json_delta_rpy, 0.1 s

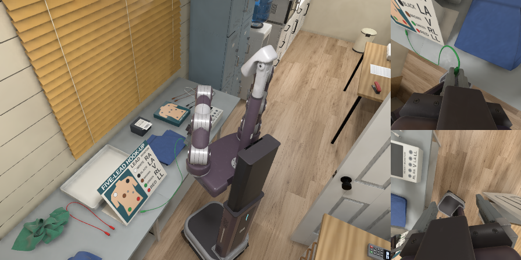R 241 -444 1179, 9 -13 -99, -67 -74 3, 94. L 350 43 985, 8 47 -88, 58 -74 -34, 10. Base. Camera -571 760 2253, 54 -46 -70, -62 -78 4

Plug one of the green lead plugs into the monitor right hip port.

{"left": {"position": {"x": 10.1, "y": -22.8, "z": -1.0}, "rotation": {"roll": 1.1, "pitch": -3.3, "yaw": -5.3}, "grip": 0.00}}
